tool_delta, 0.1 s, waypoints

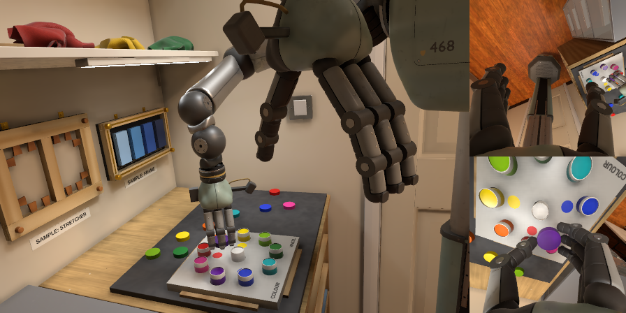R -71 387 696, 1 100 0, 15 0 -99, 37, tips 0 -26 144, 23 23 146, 0 29 147, -23 24 146. L 71 93 302, 0 100 0, -60 0 80, 126, tips 0 76 145, 23 -74 147, 0 -74 147, -23 -74 147. Base. Camera 1357, -3 27 96, 100 9 0

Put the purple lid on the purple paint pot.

R483554503500500500486t500503499i500500500m500495499r500501501 L500500500500500500500 B500500500
